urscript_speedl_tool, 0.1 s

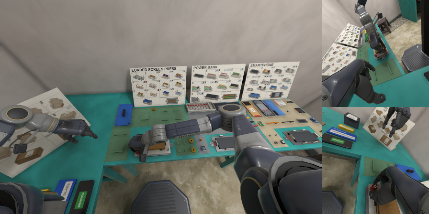R -131 614 201, -7 98 -16, -94 -1 35, 11, tips 15 29 124, 15 67 125, 7 45 63, -10 42 56, -22 41 51. L -366 498 223, 1 100 1, -97 1 -25, 51, tips 15 -2 124, 15 -92 126, 6 -44 74, -10 -40 66, -21 -39 59. Base. Camera 667, 0 76 65, 100 0 0

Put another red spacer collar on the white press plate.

speedl(in_tool([0.003, 0.004, -0.071, 0.00, 0.00, 0.00]), a=5) # right
rq_move(219) # right
set_thumb([0.000, 0.000, 0.000]) # right
set_index([0.000, 0.000, 0.000]) # right
set_middle([0.000, -0.012, 0.014]) # right
set_ring([0.000, 0.000, 0.000]) # right
set_little([0.003, -0.014, 0.046]) # right
speedl(in_tool([0.000, 0.000, 0.000, 0.00, 0.00, 0.00]), a=5) # left
rq_move(120) # left
set_thumb([0.000, 0.000, 0.000]) # left
set_index([0.000, 0.000, 0.000]) # left
set_middle([0.000, 0.000, 0.000]) # left
set_ring([0.000, 0.000, 0.000]) # left
set_little([0.000, 0.000, 0.000]) # left
set_base([0.000, 0.000, 0.00])
